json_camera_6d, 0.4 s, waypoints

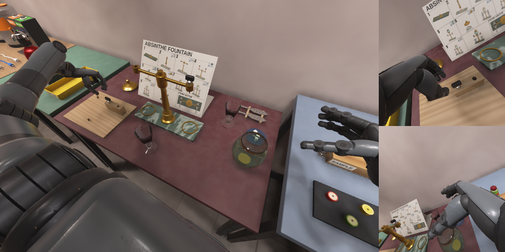R 291 6 342, -66 -31 69, 70 -60 40, 96, tips 17 -13 122, 29 106 123, 6 107 125, -18 107 121. L -446 -181 756, 16 68 71, -46 69 -56, 27, tips 17 -25 123, 25 -68 124, 6 -69 124, -13 -40 67. Camera 600, 0 -63 -78
{"right": {"position": [0.291, 0.006, 0.342], "rotation": [-0.290, -0.740, -0.607, 0.697, -0.598, 0.396], "gripper": 0.096, "thumb": [0.017, -0.013, 0.122], "index": [0.029, 0.106, 0.123], "middle": [0.006, 0.107, 0.125], "ring": [-0.018, 0.107, 0.121]}, "left": {"position": [-0.446, -0.181, 0.756], "rotation": [0.872, 0.244, -0.425, -0.464, 0.691, -0.555], "gripper": 0.027, "thumb": [0.017, -0.025, 0.123], "index": [0.025, -0.068, 0.124], "middle": [0.006, -0.069, 0.124], "ring": [-0.013, -0.040, 0.067]}}

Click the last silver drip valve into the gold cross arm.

{"right": {"position": [0.291, 0.006, 0.342], "rotation": [-0.290, -0.740, -0.607, 0.697, -0.598, 0.396], "gripper": 0.096, "thumb": [0.017, -0.013, 0.122], "index": [0.029, 0.106, 0.124], "middle": [0.006, 0.107, 0.125], "ring": [-0.018, 0.107, 0.121]}, "left": {"position": [-0.419, -0.144, 0.775], "rotation": [0.871, 0.243, -0.426, -0.464, 0.690, -0.555], "gripper": 0.027, "thumb": [0.017, -0.025, 0.123], "index": [0.025, -0.068, 0.124], "middle": [0.006, -0.069, 0.124], "ring": [-0.013, -0.041, 0.067]}}
